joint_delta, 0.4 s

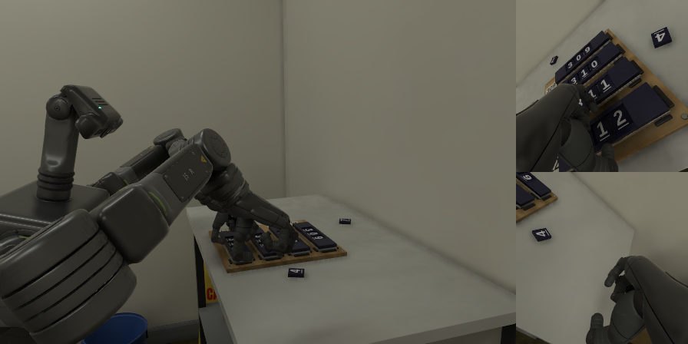R joints 134 50 -90 118 87 -81 59, 489 -150 118, 0 0 -100, 98 20 0, 27, tips 16 17 107, 16 75 108, 7 44 74, -10 41 66, -21 39 59. L joints 139 52 -108 136 75 -84 94, 443 181 28, 0 0 -100, -98 -17 0, 33, tips 16 -15 108, 16 -80 109, 6 -45 63, -10 -42 56, -22 -42 51. Torso joints 134. Base. Camera 425 -807 404, 8 98 -19, 100 -9 -3

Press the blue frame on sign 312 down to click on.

Rt500500500i500500500m500500499r500500499l500500499 L504500505497508497495503t500503503i500499502m500502508r500502506l500502505 B500500500
